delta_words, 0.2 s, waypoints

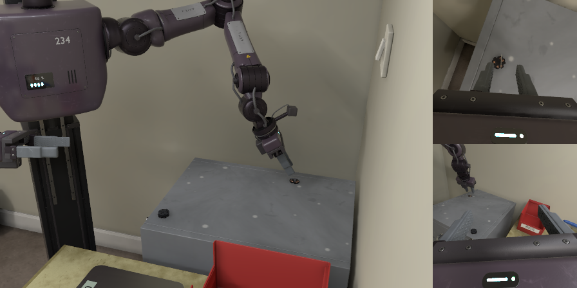R -326 408 845, 99 7 10, 12 -27 -96, 110. L 207 609 1133, 52 85 -2, -4 0 -100, 38. Camera 1464, 0 43 90, 100 0 0

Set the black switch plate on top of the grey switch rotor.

R left 1 tipaway 0 L right 8 down 2 away 4 ccw 3
